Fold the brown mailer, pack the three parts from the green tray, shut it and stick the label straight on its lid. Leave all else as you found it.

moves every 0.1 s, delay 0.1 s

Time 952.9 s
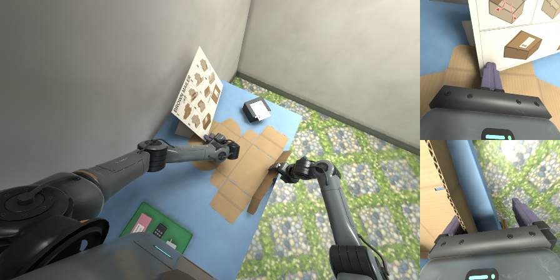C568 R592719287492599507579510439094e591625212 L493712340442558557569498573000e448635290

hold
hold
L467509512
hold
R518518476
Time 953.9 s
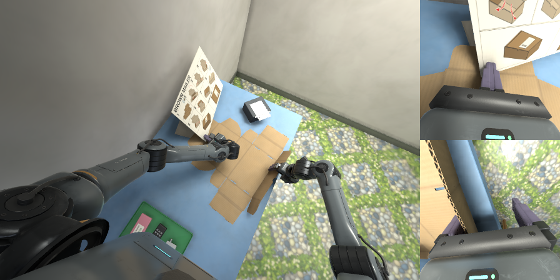C568 R592719287492599507579510439094e591625212 L493712340442558557569498573000e448635290

hold
L467509512
hold
hold
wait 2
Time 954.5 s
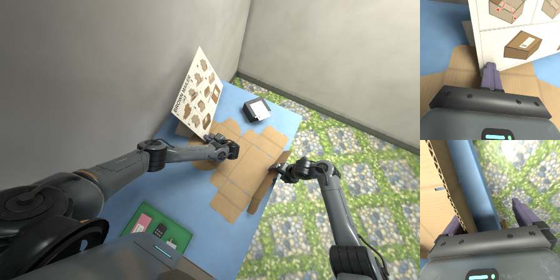C568 R592719287492599507579510439094e591625212 L493712340442558557569498573000e448635290

hold
hold
L467509513
hold
hold
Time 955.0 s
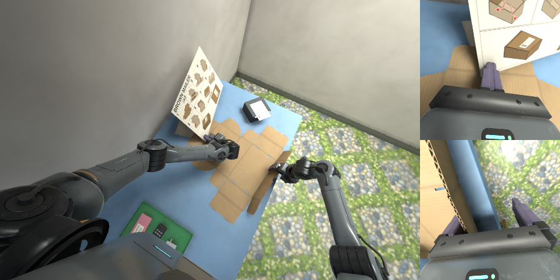C568 R591719287492599507579510439094e591625212 L493712340441558557569498573000e448635290

hold
hold
hold
hold
hold
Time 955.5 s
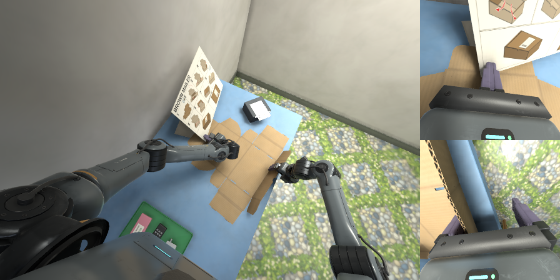C568 R591719287492599507579510439094e591625212 L493712340441558557569498573000e448635290

hold
hold
hold
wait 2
L467508513
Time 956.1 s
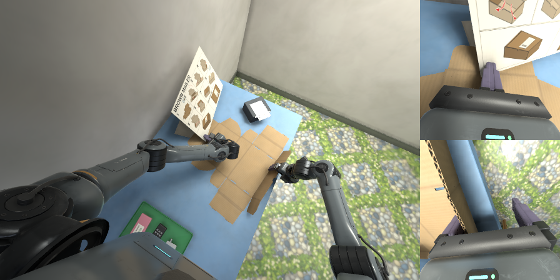C568 R591719287492599507579511439094e591625212 L492712340441558557569498573000e448635290

hold
hold
hold
hold
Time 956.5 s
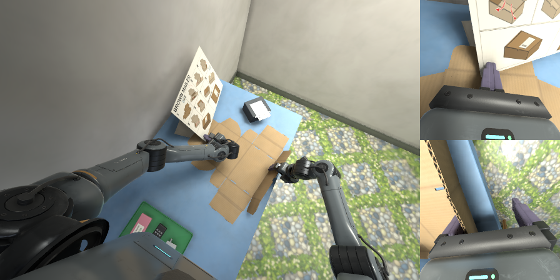C568 R591719287492599507579511439094e591625212 L492712340442558557569498573000e448635290

hold
hold
hold
hold
hold
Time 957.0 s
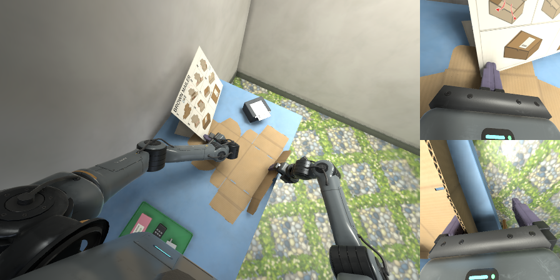C568 R591719287492599507579511439094e591625212 L492712340442558557569498573000e448635290

hold
hold
hold
hold
hold
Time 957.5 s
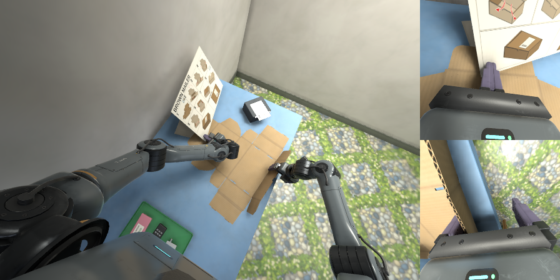C568 R591719287492599507579511439094e591625212 L492712340442558557569498573000e448635290

hold
hold
hold
hold
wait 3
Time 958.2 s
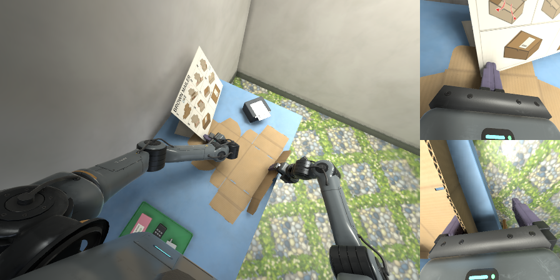C568 R591719287492599507579511439094e591625212 L492712340442558557569498573000e448635290

hold
hold
hold
hold
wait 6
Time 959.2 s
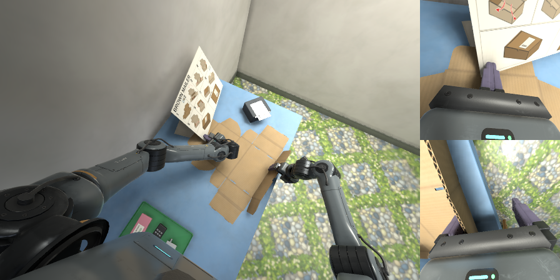C568 R591719287492599507579511439094e591625212 L492712340441558557569498573000e448635290

hold
R519518476491502490500
hold
hold
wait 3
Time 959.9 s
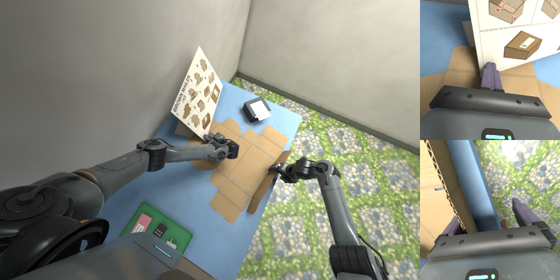C568 R591719287492599507579511439094e591625212 L492712340441558557569498573000e448635290

hold
hold
hold
hold
hold
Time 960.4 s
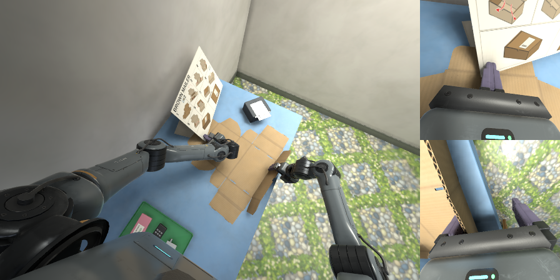C568 R591719287492599507579511439094e591625212 L492712340441558557569498573000e448635290

R519518475
hold
L470509511
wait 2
R518517474
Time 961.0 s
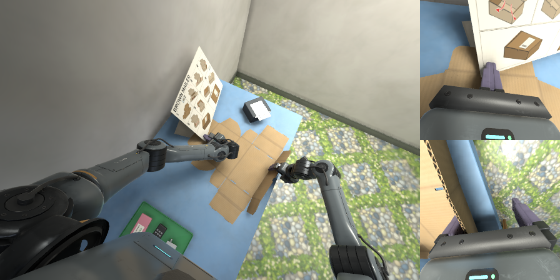C568 R591719287492599507579511439094e591625212 L492712340441558556568499573000e448635290

hold
L471509510
hold
hold
R518517474
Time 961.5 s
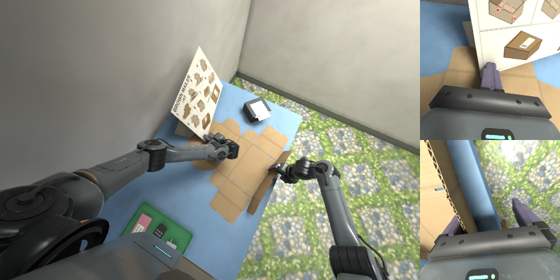C568 R591719287493599507579510439094e591625212 L492712340441558556568499573000e448635290

R517517474491502491500 L472509510
hold
R517517473
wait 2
R517517473491502491500
hold
R517517472
hold
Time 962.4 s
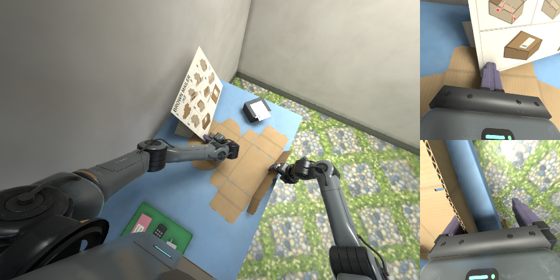C568 R591719287493600507578510438094e591625212 L492712340441558556568499573000e448635290

hold
hold
R517517472
hold
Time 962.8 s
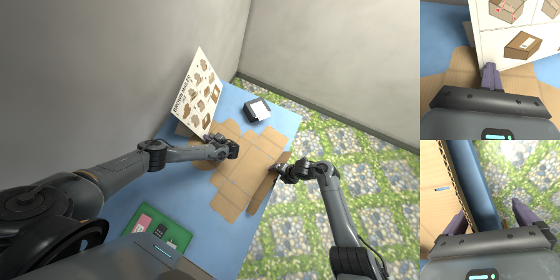C568 R591719286493599507578510438094e591625211 L492712340441558556568499573000e448635290

R517517472
hold
R517517472
R517517471491502491500
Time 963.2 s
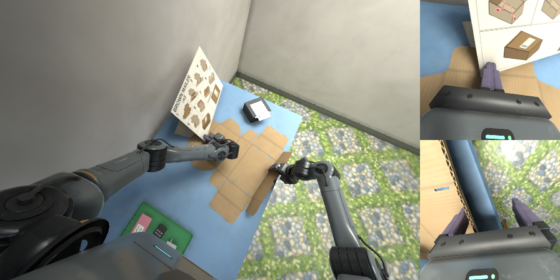C568 R591719286493599507578510438094e591625211 L492712340441558556568499573000e448635289

hold
hold
L473509510
hold
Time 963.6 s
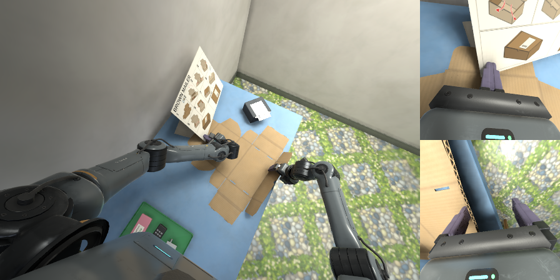C568 R591719286493599507577510437094e591625211 L492712340441558556568499573000e448635289

R517517472
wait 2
R517517471
hold
L473509511
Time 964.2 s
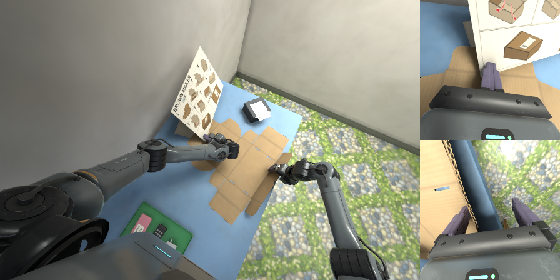C568 R591719285493599507577510437094e592625210 L492712340441558556568499573000e448635289

hold
hold
R518517472
R518517471491502491500
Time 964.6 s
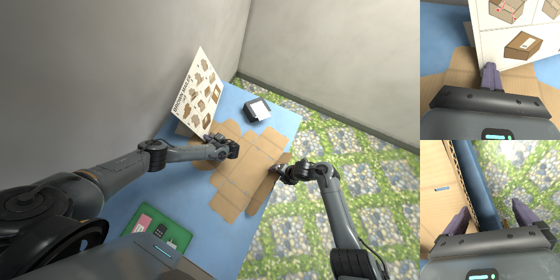C568 R591719285493599507577510437094e592625210 L492712340440558556568499573000e449635289

hold
R518517472
R518517472
hold
hold
R518517471
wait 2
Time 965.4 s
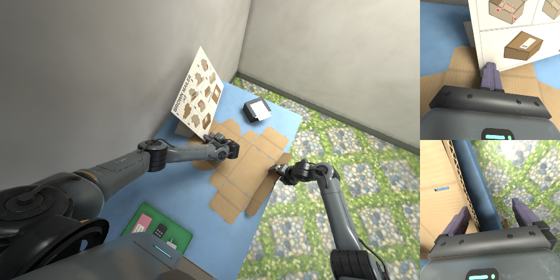C568 R590719285493599507577510436094e592625209 L492712340440558556568499573000e449635289

R518517471
hold
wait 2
R518517471
hold
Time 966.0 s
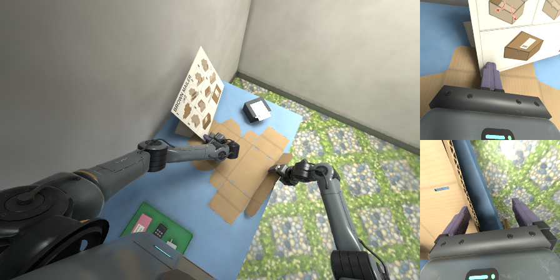C568 R590719285493599507576510436094e592626209 L492712340440558556568499573000e449635289

R518517471 L473509511
R518517471491502491500
hold
hold
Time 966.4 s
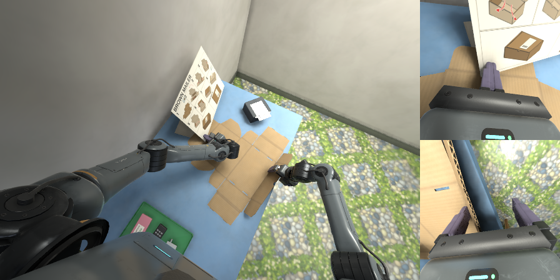C568 R590719284492599508576511436094e592626208 L492712340440558556568500573000e449635289

hold
R518516471
hold
hold
hold
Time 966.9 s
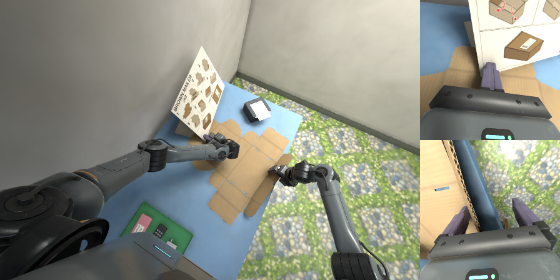C568 R590719284492599508576511436094e592626208 L492712340441558556568499573000e449635289

R519517472
hold
L474509511
R518516471490502490500
hold
hold
R519517472
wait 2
R519517471
hold
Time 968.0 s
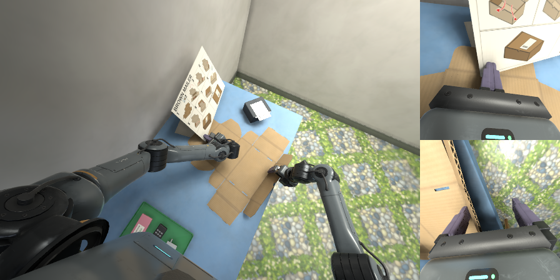C568 R590719283493599507576510435094e592626207 L492712340440557556568500573000e449635289

R518517471 L474509512
hold
R519517471491502491500
hold
hold
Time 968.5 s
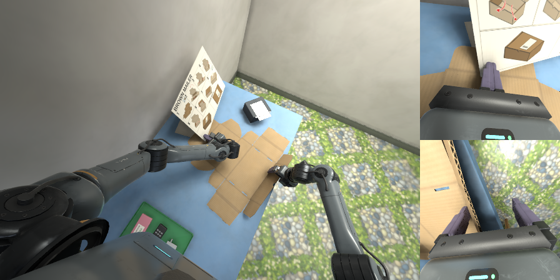C568 R589719283493599508575510435094e592626207 L492712340440557556568500573000e449635289

hold
R519517470
R518517468490502491500 L475509511
R517517468490503491500 L476509511
R517517467 L477509510
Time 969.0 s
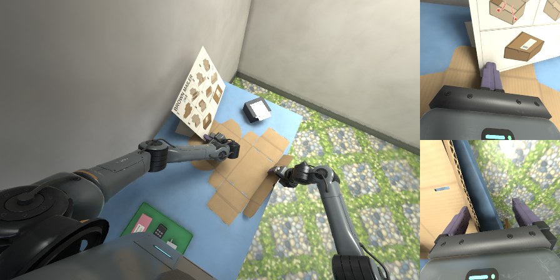C568 R589719282493599508575511435094e593626206 L492712340440557556568500573000e449635289

R517517467490503491500
R517517468 L478509509
R517517468 L479508509
R517517468490503491500 L480508508
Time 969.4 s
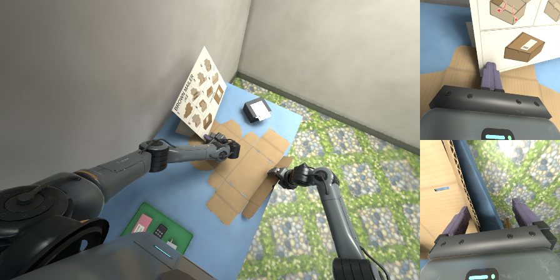C568 R588719281493599508574511433094e593627204 L492712340440557556568500573000e450635289

R516517467 L481508508
R516517468 L482508507
R515517468490503491500 L483508507
R515517468 L483508506
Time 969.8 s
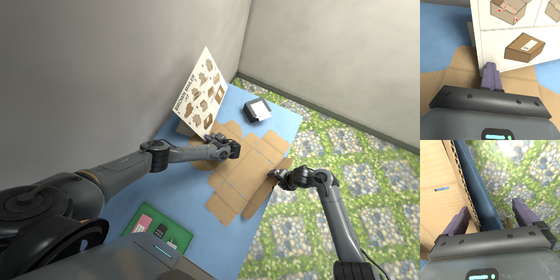C568 R588719279493599508573510432094e593627202 L493712340440557556568500573000e451635289

R515517469490503492500 L483508506
R514518469 L484508506
R514517468
R513517468490503492500 L485508505
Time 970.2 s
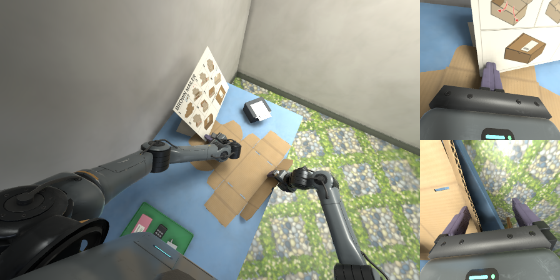C568 R587719277494600508571510430094e594628200 L493712340439556556568500574000e452635288

R513518468
R514518468
R513517468490503492500 L484508506
R513517468 L485508506
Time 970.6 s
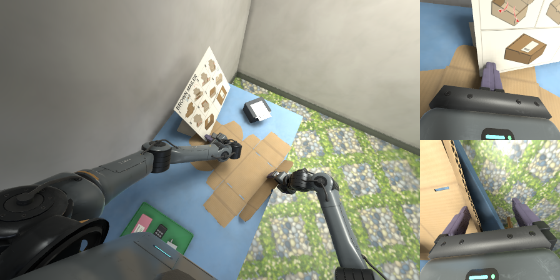C568 R587719276494599508570510429094e594628198 L494712340439556556568500574000e452635288

R514517469
R513517468490503493500
R513518468 L485508506
R513517469
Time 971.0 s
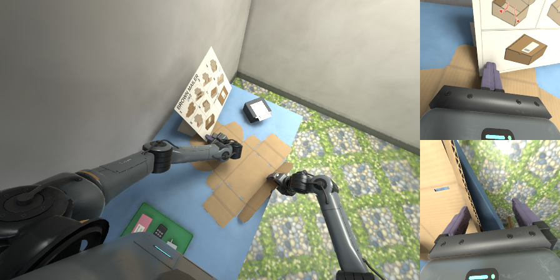C568 R586719274494599508568510428094e594628196 L494712340439556556567500574000e453634288

R513517468490502492500 L485508506
R513517468490503492500
R513517468 L484508506
R513517469489502493500 L484508506
